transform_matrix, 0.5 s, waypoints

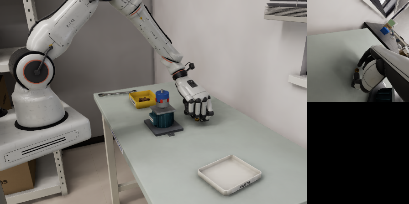R 638 -175 803, -1 -2 -100, 2 -100 2, 14, tips 25 41 155, 24 91 157, 9 62 105, -14 57 94, -31 55 85. Camera -153 -892 1314, 57 73 -37, 78 -62 -4
matrix: 1.000 0.015 -0.014 0.638 0.015 -1.000 -0.018 -0.175 -0.014 0.018 -1.000 0.803; gripper: 0.014; thumb: 0.025 0.041 0.155; index: 0.024 0.091 0.157; middle: 0.009 0.062 0.105; ring: -0.014 0.057 0.094; little: -0.031 0.055 0.085

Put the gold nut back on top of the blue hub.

matrix: 1.000 0.018 -0.010 0.638 0.018 -1.000 -0.019 -0.175 -0.010 0.019 -1.000 0.793; thumb: 0.024 0.042 0.155; index: 0.024 0.092 0.157; little: -0.030 0.055 0.084
